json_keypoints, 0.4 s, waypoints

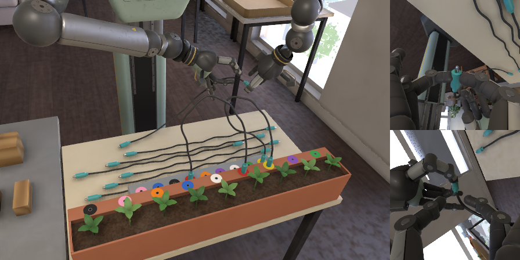R 395 194 203, 26 86 -44, -38 -33 -86, 27, tips 0 -23 145, 23 102 129, 0 21 147, -23 103 129. L 415 248 165, -38 -32 -87, 65 -76 -1, 6, tips 0 14 128, 23 -78 144, 0 -10 130, -23 -78 145. Base. Camera 1162 -278 711, -70 32 -64, 36 93 7
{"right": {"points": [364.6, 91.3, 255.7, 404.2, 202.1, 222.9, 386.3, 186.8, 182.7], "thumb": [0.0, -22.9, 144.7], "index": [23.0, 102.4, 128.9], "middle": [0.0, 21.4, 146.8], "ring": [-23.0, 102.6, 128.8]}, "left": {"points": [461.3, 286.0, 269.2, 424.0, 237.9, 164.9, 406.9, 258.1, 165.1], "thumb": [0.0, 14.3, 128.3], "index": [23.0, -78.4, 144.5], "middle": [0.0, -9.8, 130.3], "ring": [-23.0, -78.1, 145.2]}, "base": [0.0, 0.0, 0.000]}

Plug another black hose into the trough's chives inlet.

{"right": {"points": [367.5, 99.1, 248.5, 407.2, 209.6, 214.7, 389.1, 194.2, 174.9], "thumb": [0.0, -23.1, 144.7], "index": [23.0, 101.6, 129.5], "middle": [0.0, 21.5, 146.8], "ring": [-23.0, 102.6, 128.7]}, "left": {"points": [462.1, 286.5, 269.6, 422.3, 240.9, 165.5, 409.4, 256.1, 165.7], "thumb": [0.0, -2.2, 117.3], "index": [23.0, -78.9, 144.3], "middle": [0.0, 16.8, 110.2], "ring": [-23.0, -78.4, 145.1]}, "base": [-0.3, 0.4, 0.000]}
